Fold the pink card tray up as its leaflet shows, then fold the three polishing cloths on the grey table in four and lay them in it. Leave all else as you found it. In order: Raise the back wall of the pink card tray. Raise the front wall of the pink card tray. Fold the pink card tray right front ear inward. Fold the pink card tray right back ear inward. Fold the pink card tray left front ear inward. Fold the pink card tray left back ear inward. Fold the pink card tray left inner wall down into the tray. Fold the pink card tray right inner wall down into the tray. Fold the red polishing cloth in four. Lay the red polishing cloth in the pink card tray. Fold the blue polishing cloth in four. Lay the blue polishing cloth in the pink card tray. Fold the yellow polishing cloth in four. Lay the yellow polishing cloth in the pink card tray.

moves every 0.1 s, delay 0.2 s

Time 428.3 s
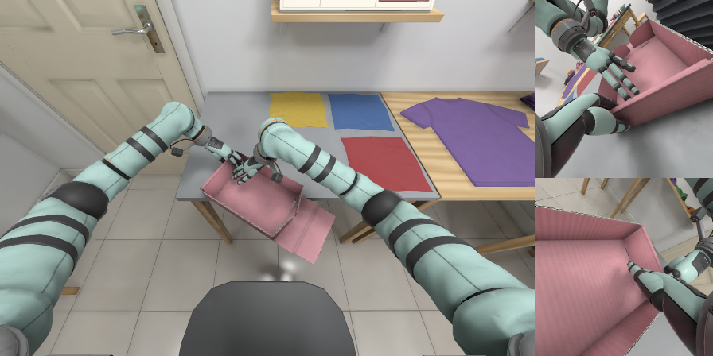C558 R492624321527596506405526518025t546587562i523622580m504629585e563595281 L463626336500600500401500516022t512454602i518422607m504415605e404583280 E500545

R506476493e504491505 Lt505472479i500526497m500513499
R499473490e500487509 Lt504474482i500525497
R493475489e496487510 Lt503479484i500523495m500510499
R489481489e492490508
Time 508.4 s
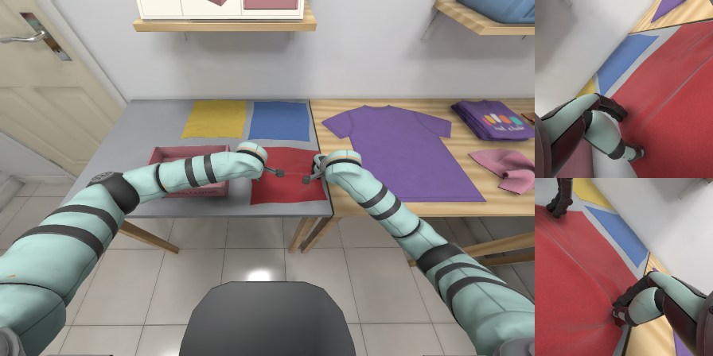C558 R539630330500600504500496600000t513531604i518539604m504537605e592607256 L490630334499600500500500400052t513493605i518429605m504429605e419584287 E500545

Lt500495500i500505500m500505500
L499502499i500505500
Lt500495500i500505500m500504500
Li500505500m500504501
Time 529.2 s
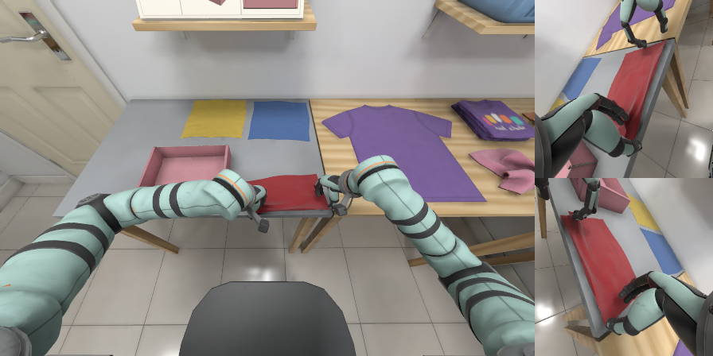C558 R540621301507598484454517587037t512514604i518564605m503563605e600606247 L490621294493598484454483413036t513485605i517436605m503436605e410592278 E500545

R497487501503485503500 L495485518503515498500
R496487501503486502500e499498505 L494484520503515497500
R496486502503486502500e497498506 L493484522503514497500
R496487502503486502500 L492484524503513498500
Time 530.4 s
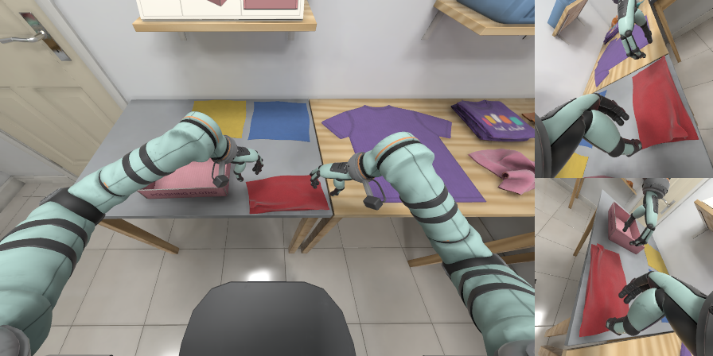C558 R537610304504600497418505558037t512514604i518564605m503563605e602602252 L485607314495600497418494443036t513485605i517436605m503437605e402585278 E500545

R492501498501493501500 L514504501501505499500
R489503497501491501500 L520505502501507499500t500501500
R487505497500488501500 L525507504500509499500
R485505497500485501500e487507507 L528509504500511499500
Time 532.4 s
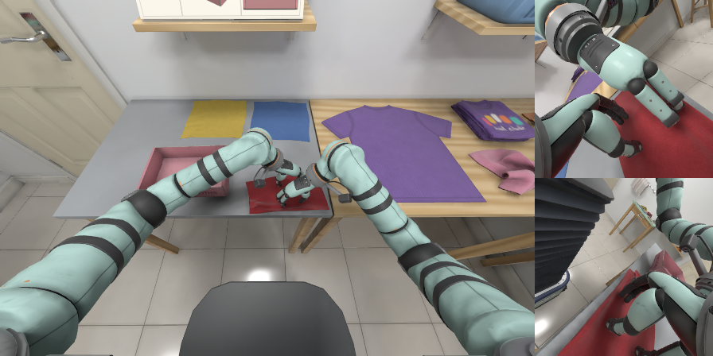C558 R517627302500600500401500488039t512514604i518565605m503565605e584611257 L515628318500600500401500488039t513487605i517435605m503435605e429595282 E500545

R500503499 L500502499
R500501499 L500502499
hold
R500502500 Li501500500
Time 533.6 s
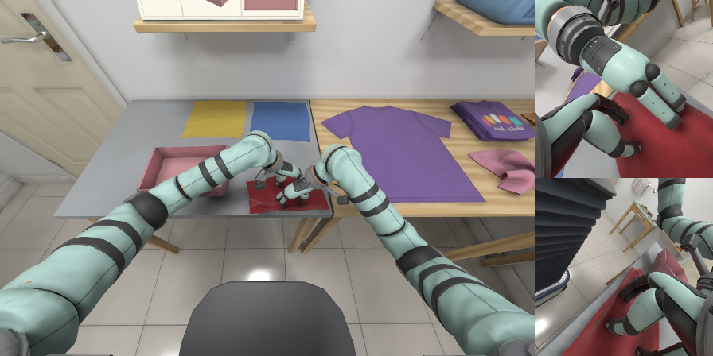C558 R517630302500600500401500488039t512513605i518564606m503565605e583612256 L515629319500600500401500488038t513486604i518436606m503436605e430596282 E500545

Rt500505500i500495500m500495500 Lt500495500i500506500m500505500
Ri500495500m500495500 Li500506500m500505500
Rt500505500i500494500m500495500 Lt500495500i500506500m500505500
Ri500495500m500495500 Lt500495500i500506500m500505500
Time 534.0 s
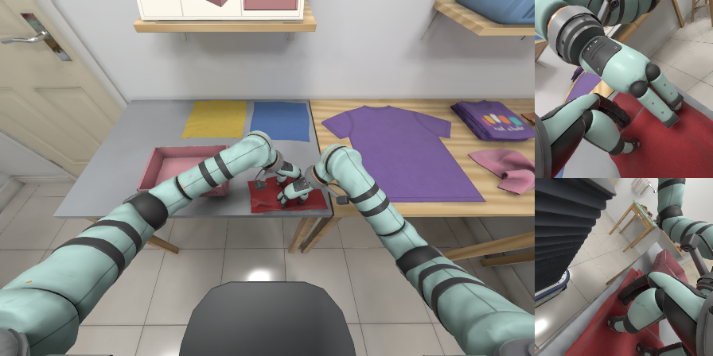C558 R517630302500600500401500488029t512517605i518559605m503559605e583612256 L515629319500600500401500488027t512482605i518442606m503442605e430596282 E500545

Rt501505500i500495500m500495500 Lt500495500i500506500m500505500
Rt501506500i500494500m500495500 Lt500495500i500507500m500505500
Ri500495500m500495500 Lt500495500i500507500m500505500
Rt500506500i500494500m500495500 Lt500494500i500507500m500505500
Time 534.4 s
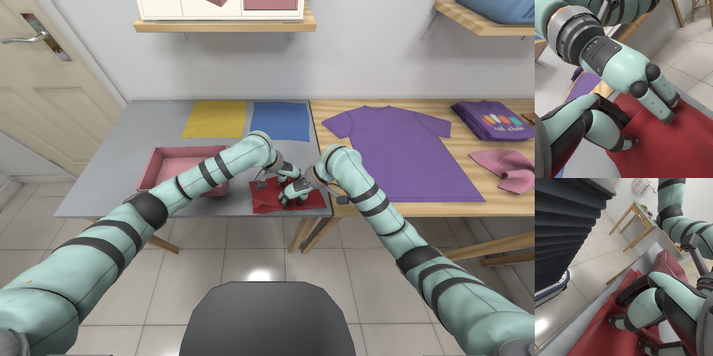C558 R517630302500600500401500488020t512521605i517553605m503553605e583612256 L515629319500600500401500488016t512477605i518448606m503448605e430596282 E500545

Rt500506500i500494500m500495500 Lt500494500i500507499m500505500
Rt500506500i500494500m500495500 Lt500493499i500508498m500505500
Rt500507500i500493500m500494500 Lt500493499i500507498m500505500
Rt501508499i500493498m500494499 Lt500495499i500506498m500505500
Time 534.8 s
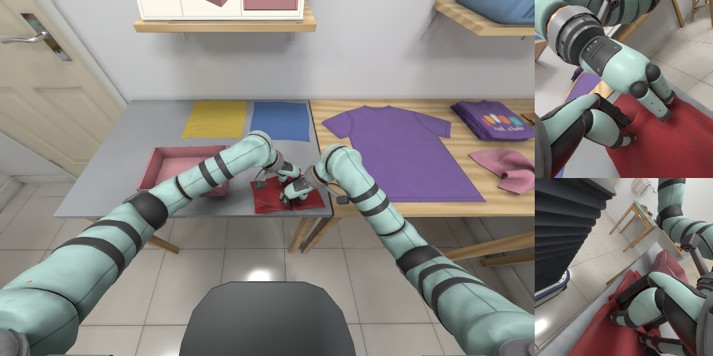C558 R517629302500600500401500488010t512525605i518547606m503548606e583612257 L515629319500600500401500488006t512473605i518455606m503454605e430596282 E500545

Rt501503499i500492498m500494499 Lt501498500i500501500m500505500
Rm500493499 Lt501489497i499506498m500503498
Rt501513496i499494497m501497498 Lt503472488i498517492m501508495
Rt504530488i498484492m501493495 Lt506459476i496527484m501513491
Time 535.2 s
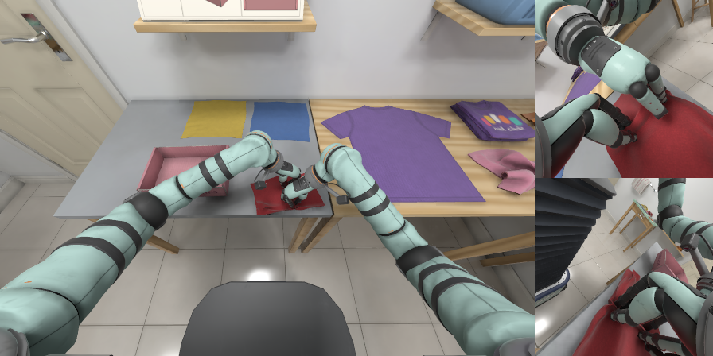C558 R517629302500600500401500488003t512527605i518541605m503543606e583612257 L515629319500600500401500488002t512472605i518457606m503459606e430596282 E500545

Rt506542476i496475485m501488492 Lt507456471i496530481m501515490
Rt508544472i496472482m501486491
Ri496472481 Li496529481
hold
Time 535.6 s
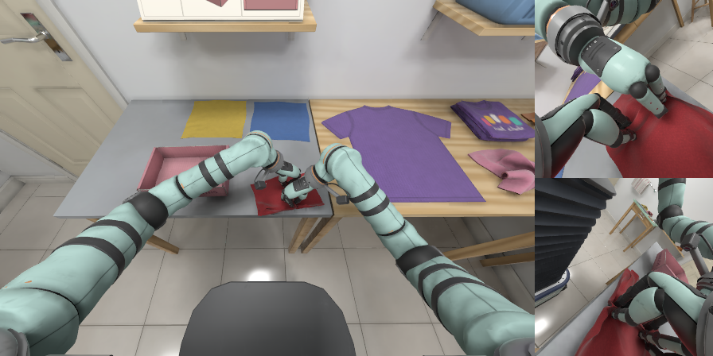C558 R517629302500600500401500488000t512530605i518539605m504541605e583612257 L515629319500600500401500488000t513470605i518458606m504459605e430596282 E500545

Rt508544471m501486491
hold
hold
hold
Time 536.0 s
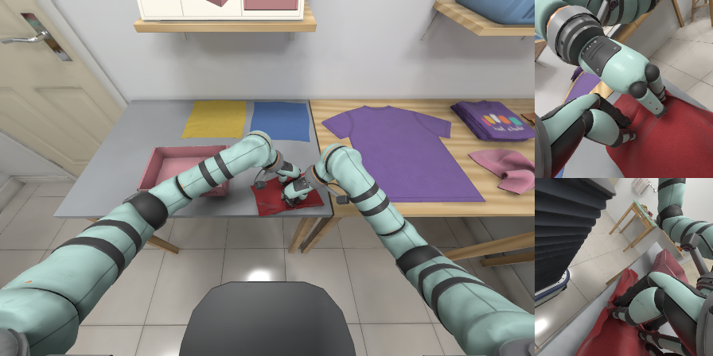C558 R517629302500600500401500488000t512530605i518539604m503541605e583612257 L515629319500600500401500488000t513470605i518458606m504459605e430596282 E500545

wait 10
R500502499
L499502500
R501500499 L499500500
R501498499 L500498500
R500495499 L500495500
R500491499e499499503 L500491499
R500488498i495472481 L500488499
R500487498 L500486499500501500500
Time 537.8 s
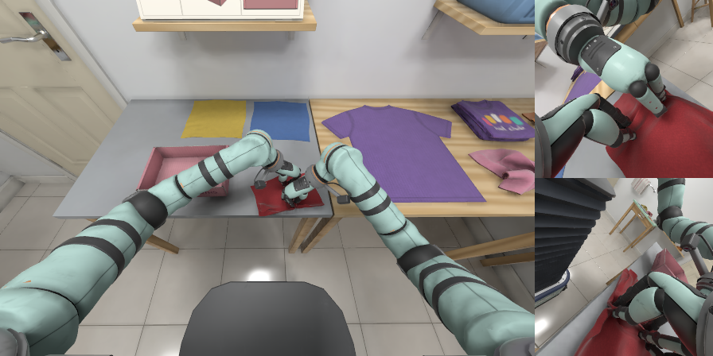C558 R517628302500600500401500488000t512531605i518539605m503541605e584611256 L515628318500600500401500488000t513470605i518457606m504459605e430595281 E500545

R500485498500501500500 L500485498
R500483497500502500500 L500483498500502500500e502495503
R499481496500503500500m501486492 L500481497500503500500
R499479495 L500479496
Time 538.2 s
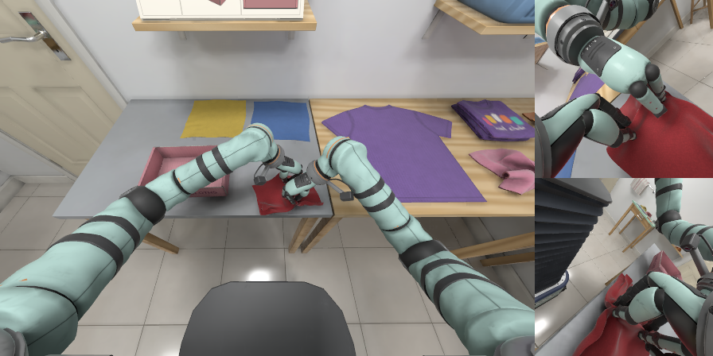C558 R517623301500600500401500488000t512532604i518539605m503540604e585609259 L515623318500600500401500489000t513470605i518457606m504459605e429593283 E500545

R500478494500502500500 L499478495500502500500
R499478494499503500500m501486491e504491509 L500477495500503500500
R499478494e503491509 L500477495
R500478495500502500500 L500477496500502500500
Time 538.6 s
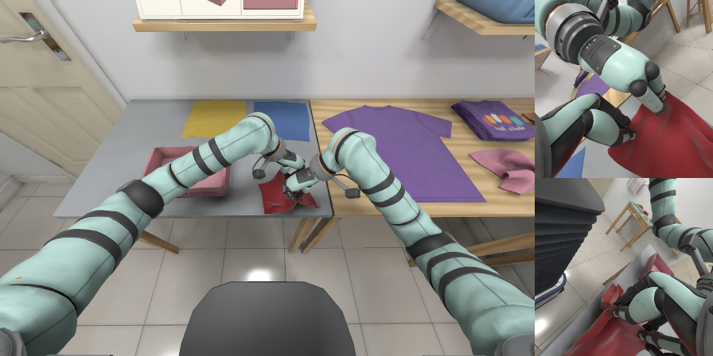C558 R517614300500600501400500492000t512532604i518539605m504540605e588605262 L515615316500600500400500492000t513470605i518457606m504459605e429589286 E500545

R500479495500502500500 L500478496500502500500
R499479495500502500500 L500479496500502500500
R499479495 L500479496500502500500
R500480494500502500500 L500479496500502500500
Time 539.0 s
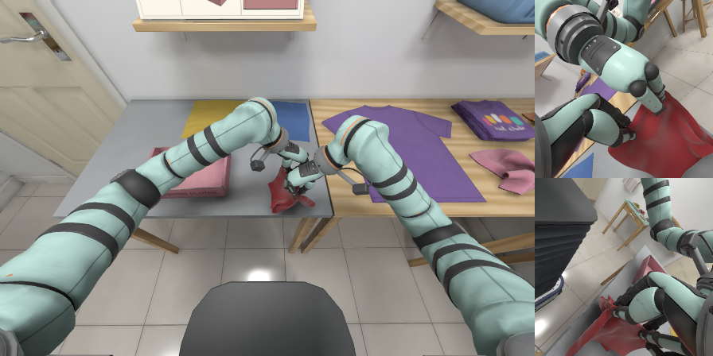C558 R517605298500600500400500495000t512532604i518539605m504540605e590600267 L516605314500600500400500495000t513470605i518457606m504459605e429584289 E500545

R500480494e502490508 L500479495500502500500
R499480495499502501500 L501480495500502500500
R499482496 L501482496
R500485496500501500500 L500485497499501500500
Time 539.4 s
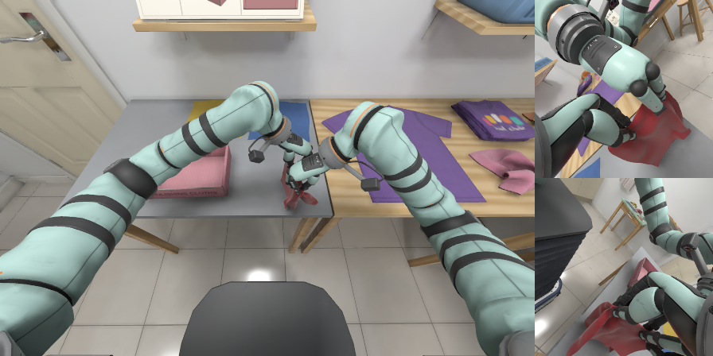C558 R517597296500600501400500498000t512532604i518539605m504540605e592594271 L516597313500600500400500498000t513470605i518457606m504459605e429578291 E500545

R500489497 L500489498
R499492497500501500500 L500493498500501500500
L499496499
hold
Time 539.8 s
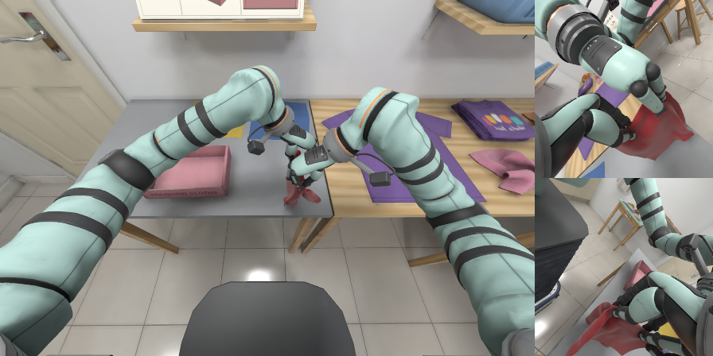C558 R517590295500600500400500499000t512532604i518539605m504540605e593589274 L517591312500600500400500499000t513470605i518457606m504459605e430574293 E500545

hold
hold
hold
hold
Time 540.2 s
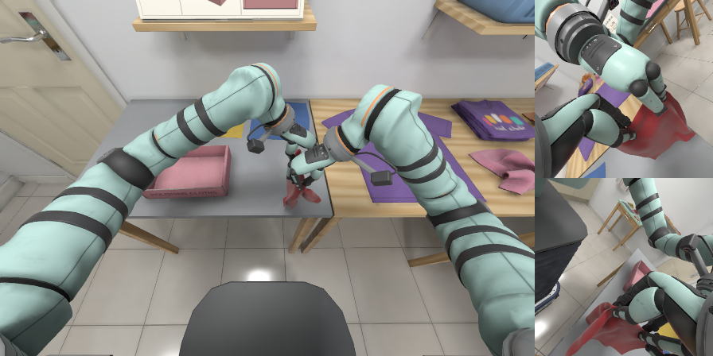C558 R516590295500600500400500500000t512532604i518539605m504540605e593588274 L517590311500600500400500500000t513470605i518457606m504459605e430573293 E500545

hold
hold
B504506500
B511517500
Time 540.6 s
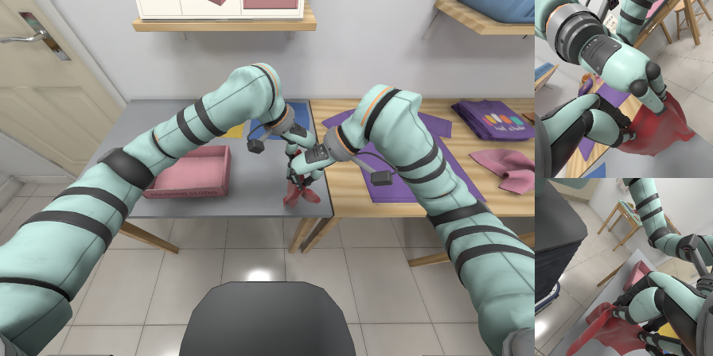C558 R516590295500600500400500500000t512532604i518539605m504540605e593588274 L517590311500600500400500500000t513470605i518457606m504459605e430573293 E500545

B519528500
L493500503 B525537501
B530544501
B533549501
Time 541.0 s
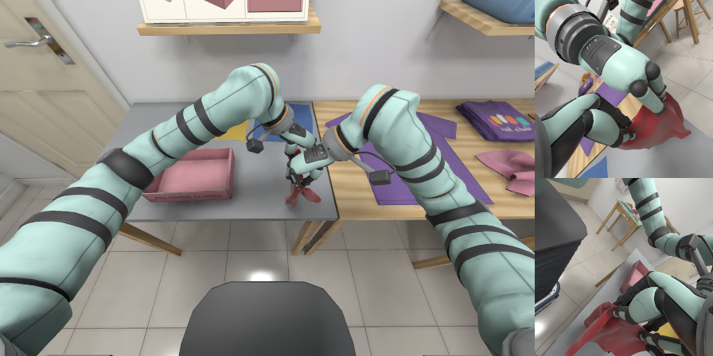C558 R515590296499600500400499500000t512532604i518539605m504540605e591588276 L516590312499600500400499500000t513470605i518457606m504459605e427574295 E500545

B533550501
B532547501
B528542501
B523535501
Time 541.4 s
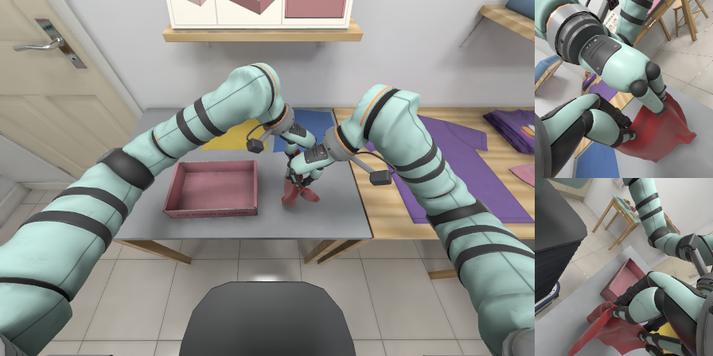C558 R517590295500600500400500500000t512532604i518539605m504540605e591588276 L517590311500600500400500500000t513470605i518457606m504459605e428573294 E500545

B516525501
B509513501
hold
hold
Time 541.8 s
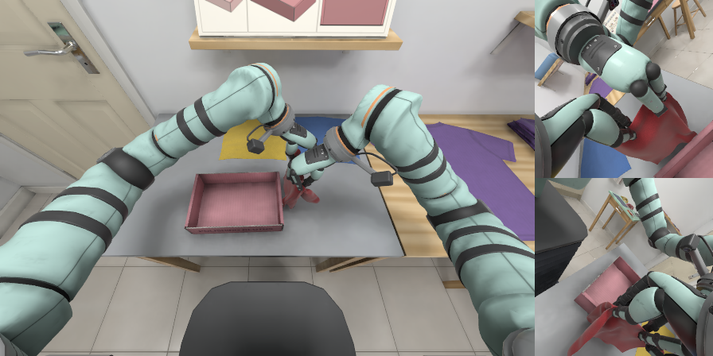C558 R517590294500600500400500500000t512532604i518539605m504540605e595588273 L517590311500600500400500500000t513470605i518457606m504459605e431573292 E500545

hold
hold
hold
hold
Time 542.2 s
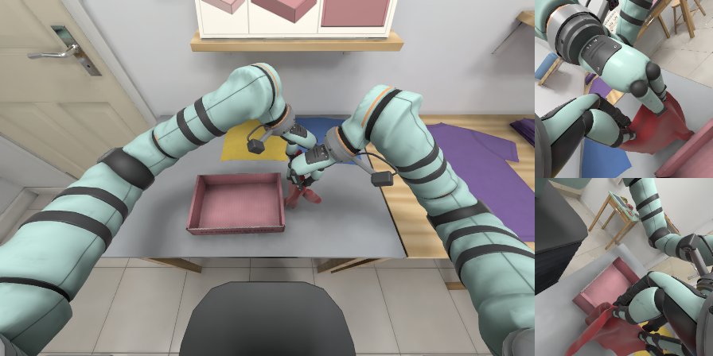C558 R516590295500600500400500500000t512532604i518539605m504540605e593588275 L517590311500600500400500500000t513470605i518457606m504459605e429573294 E500545

hold
hold
hold
hold
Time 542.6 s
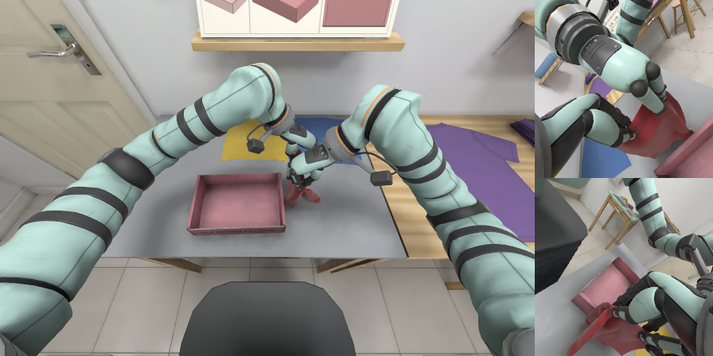C558 R516590295500600500400500500000t512532604i518539605m504540605e593588274 L517590311500600500400500500000t513470605i518457606m504459605e430573293 E500545

hold
hold
hold
R500498499 L499498499
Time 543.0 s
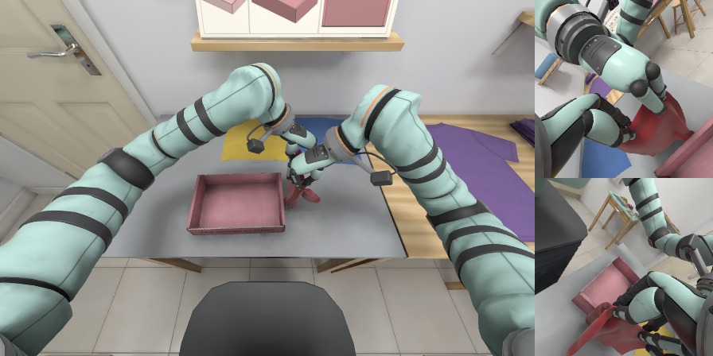C558 R516590295500600500400500500000t512532604i518539605m504540605e593588274 L517590311500600500400500500000t513470605i518457606m504459605e430573293 E500545

R500497499 L499497499
R500496498 L499496498
R500495498 L499495498
R499493497 L499493498
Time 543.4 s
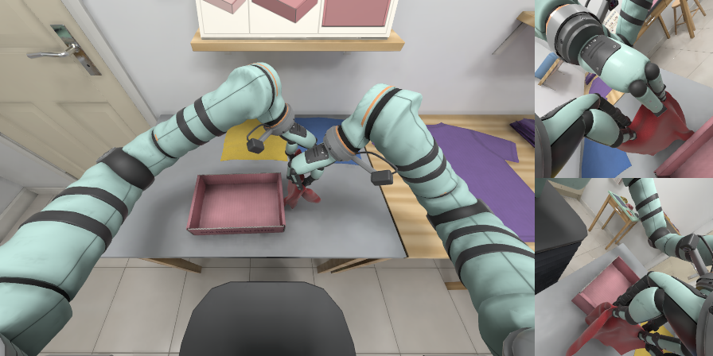C558 R516589295500600500400500500000t512532604i518539605m504540605e593588274 L517589311500600500400500500000t513470605i518457606m504459605e429573293 E500545

R499492496 L499492497
R499492496 L498491497
R499491495 L498490496500501500500
R498489494500501500500 L497489495
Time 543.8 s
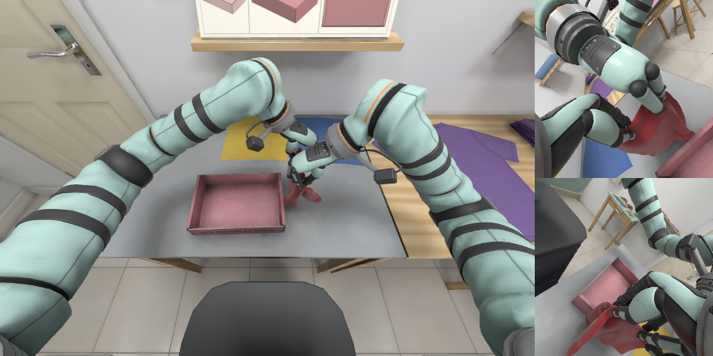C558 R516587294500600500400500500000t512532604i518539605m504540605e594586275 L517587310500600500400500500000t513470605i518457606m504459605e429572294 E500545

R495488494 L494489494
R490489493 L489489494
R484491493 L484490494
R481495493e483500510 L481495494
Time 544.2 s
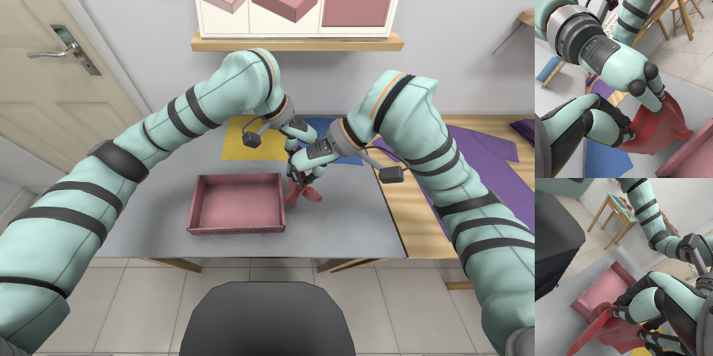C558 R515583292500600500400500501000t512532604i518539605m504540605e594582278 L515583309500600500400500501000t513470605i518457606m504459605e428569294 E500545

R480501494 L480501495
R481506495 L481505496
R483509495 L483508496
R488511496 L487512497
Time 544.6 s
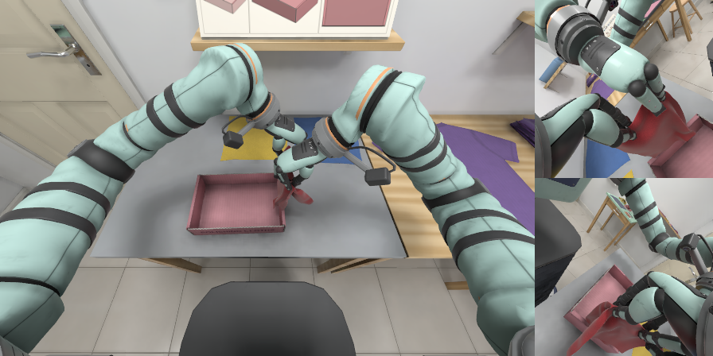C558 R508582290500600500400500501000t512532604i518539605m504540605e588581282 L508582306500600500400500501000t513470605i518457606m504459605e421568293 E500545

R492513498 L491513499
R495516499 L494515499e497516493
R496518499 L496518499
R496518498e494520489 L496518499
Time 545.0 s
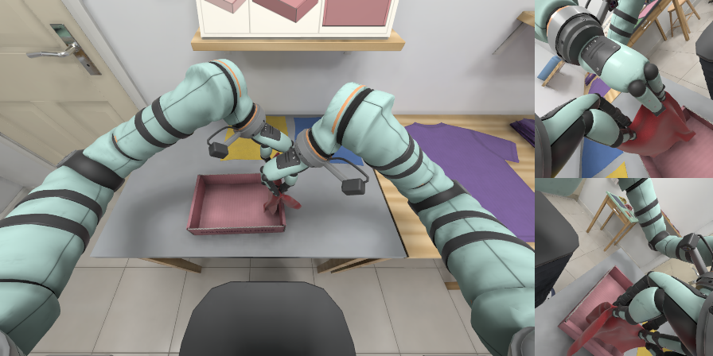C558 R503587289500600500400500501000t512532604i518539605m504540605e584585282 L503587306500600500400500501000t513470605i518457606m504459605e415572290 E500545

R496516498e493518490 L495516499
R494514499e493515492 L493514500
R492513499 L492513500
R490512498 L490511499
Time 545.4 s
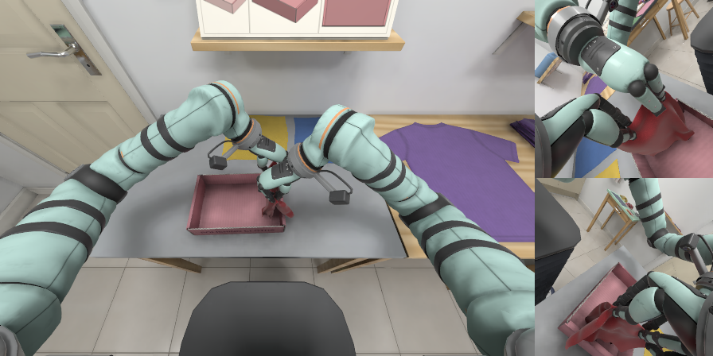C558 R501595289500600500400500501000t512532604i518539605m504540605e581592278 L501595305500600500400500501000t513470605i518457606m504459605e414579287 E500545

R489511499 L489510499
R488510499 L488509499
R488508498 L487508500
R487507498 L487507500
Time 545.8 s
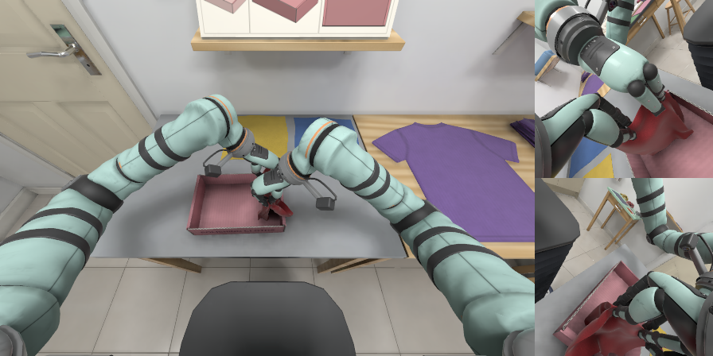C558 R497600289500600500400500501000t512532604i518539605m504540605e578597276 L497601305500600500400500501000t513470605i518457606m504459605e410583284 E500545

R487507499 L487506499
R486506499e485508497 L486505499
R486505498e485507497 L486504499
R486505498e486505498 L485504500
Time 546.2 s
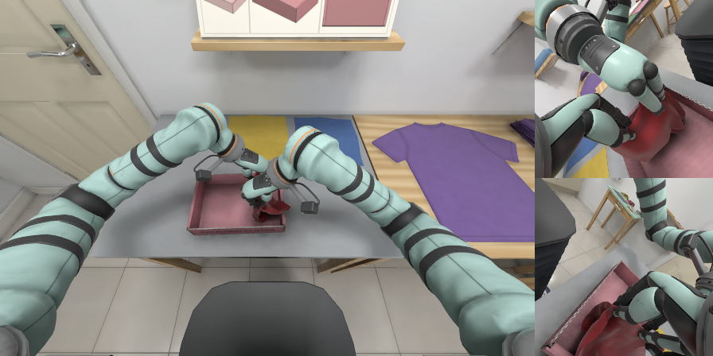C558 R491604289500600500400500501000t512532604i518539605m504540605e573599275 L491604306500600500400500500000t513470605i518457606m504459605e406585280 E500545

R486506498e486505498 L486505500
R486507499e487506497 L486506500
R487507499e488505496 L487507499
R488508498e489506495 L488507499
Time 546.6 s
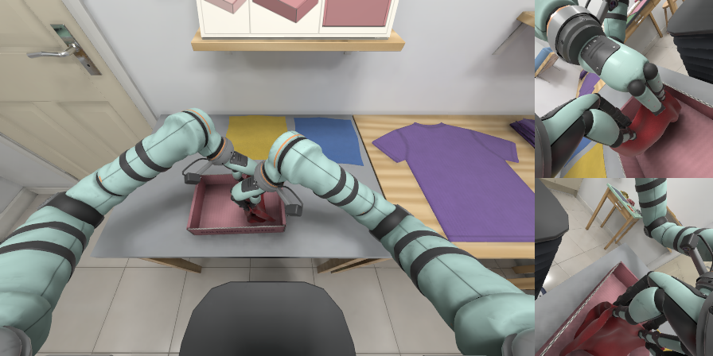C558 R485607289500600500400500501000t512532604i518539605m504540605e567602275 L485607306500600500400500501000t513470605i518457606m504459605e401586276 E500545

R488509498e489506495 L488508499
R488509499e489506495 L488509500
R489509499 L489509500
R489510498e494501499 L489509499
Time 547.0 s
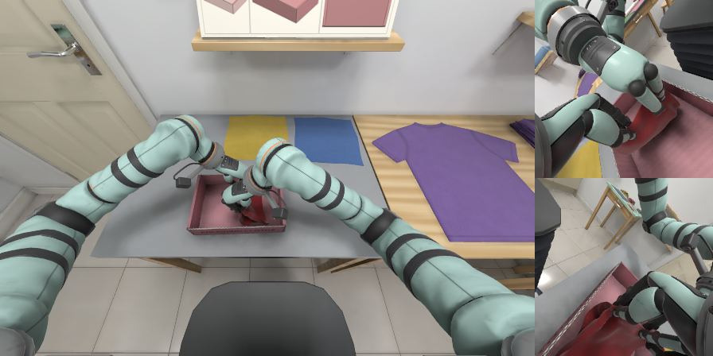C558 R479611289500600500400500501000t512532604i518539605m504540605e562604273 L479611306500600500400500501000t513470605i518457606m504459605e397588272 E500545

R489510498e498497503 L489509499
R490510499e497498502 L489509500
R491509499e497498502 L490509500
R491509498e498496504 L491509500
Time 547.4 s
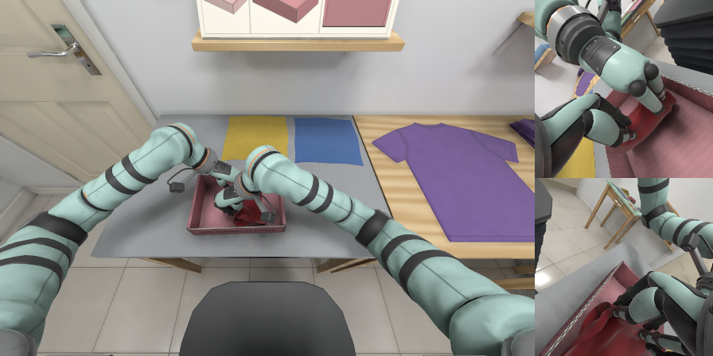C558 R474616289500600500400500501000t512532604i518539605m504540605e559604273 L474616306500600500400500501000t513470605i518457606m504459605e394590267 E500545

R491510498e497498502 L491509500
R491509499e495500501 L491508500
R492508499e496499501 L491508499
R493507498e497497502 L492507499
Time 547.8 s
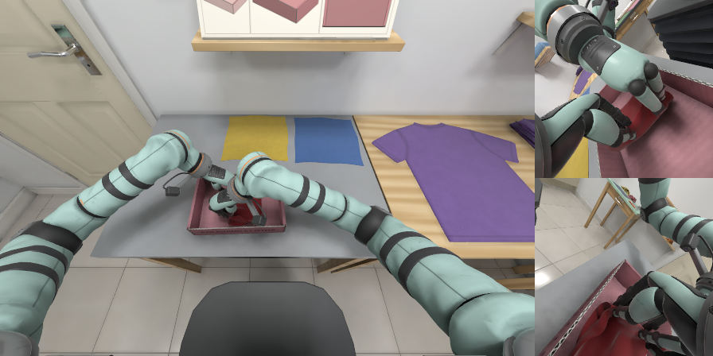C558 R469620289500600500400500501000t512532604i518539605m504540605e558603274 L469620306500600500400500501000t513470605i518457606m504459605e392592264 E500545

R493506498e497496503 L493506500
R494505498e497496504 L494504500
R495504499e498496504 L495503500
R497503499e499495504 L496502500
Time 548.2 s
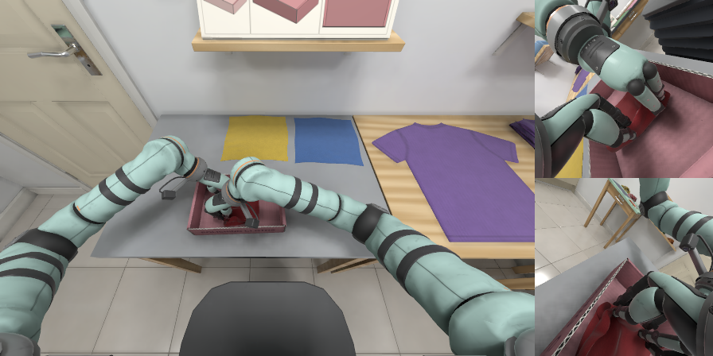C558 R466624289500600500400500501000t512532604i518539605m504540605e556602276 L466624306500600500400500501000t513470605i518457606m504459605e390593260 E500545

R498502499e500495504 L497501500
R498501499 L498500499
R499500498 L499500499
R499500498 L500499500
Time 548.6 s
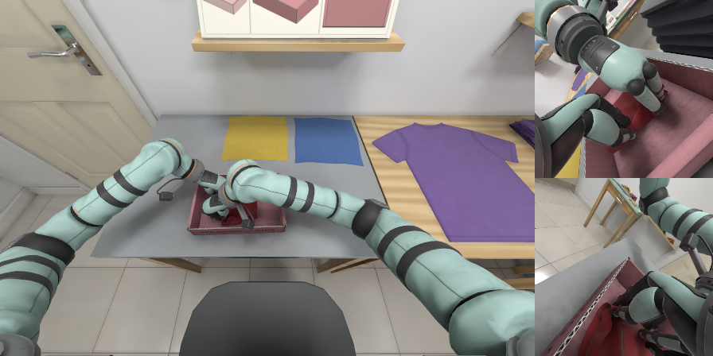C558 R464626290500600500400500501000t512532604i518539605m504540605e556600278 L463626306500600500400500501000t513470605i518457606m504459605e389594259 E500545

hold
hold
hold
Rt507539476i496476484m501489493 Lt506461476i496527484m501512493
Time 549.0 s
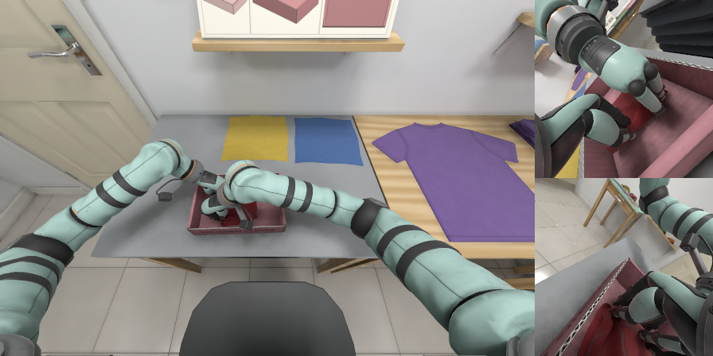C558 R463626290500600500400500501000t512532604i518539605m504540605e555599278 L463626306500600500400500501000t513470605i518457606m504459605e389594258 E500545

Rt503520490i498492495m500501497 Lt502478490i499510494m500500497
Rt501496499i500513501m500514500 Lt500502498i500490500m500486500
Rt501487501i501519501m500517501 Lt499511500i499484500m500483501
Rt503484501i503519500m500517501 Lt499515501i499484499m500483501
Rt501488501i501511500m500509501 Li499490499m500492500
Rt500496500i500503500m500503500 Lt500504500i500497500
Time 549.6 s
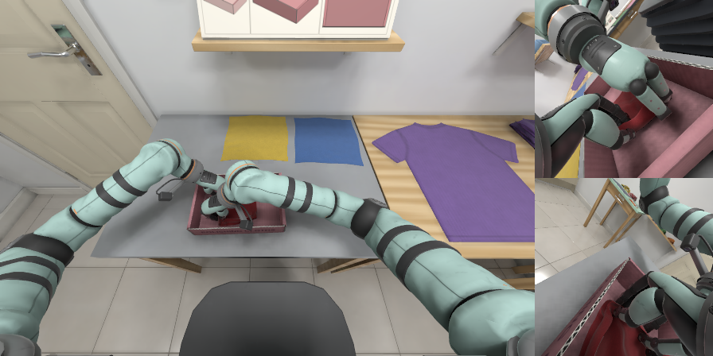C558 R463626290500600500400500501009t512530604i517550605m503551605e555600278 L463626306500600500400500501009t513471603i519449606m503448605e389594259 E500545

L500499499m500501500
hold
Ri500499500
R500498499 L500498499
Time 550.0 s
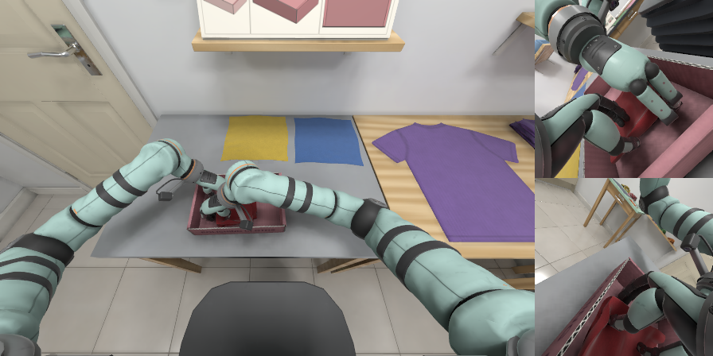C558 R463626290500600500400500501029t513519605i518560606m503560605e556600278 L463626306500600500400500501029t513481604i518440605m503440605e389594258 E500545

hold
R500498499 L500498499
R500498499 L500498499
R499498499 L500497499
R499497499 L499497499
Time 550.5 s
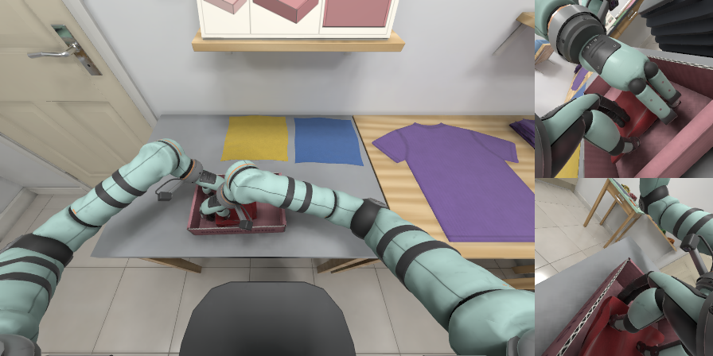C558 R463626289500600500400500501028t513519605i518559606m503560605e555600278 L462626306500600500400500501028t513481604i518440605m503441605e389594258 E500545

R500495499 L499495499
R500493499 L500493499
R500490499 L500490499
R500486499 L500486499
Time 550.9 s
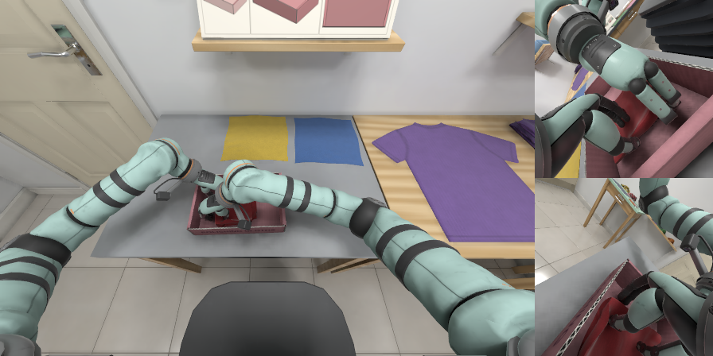C558 R462625289500600500400500501028t513519605i518559606m503560605e555599278 L462625306500600500400500501028t513481604i518440605m503441605e388593258 E500545

R501481500 L500481499
R502476499 L499476499e497490507
R503473499 L500473499
R504475499 L500475499
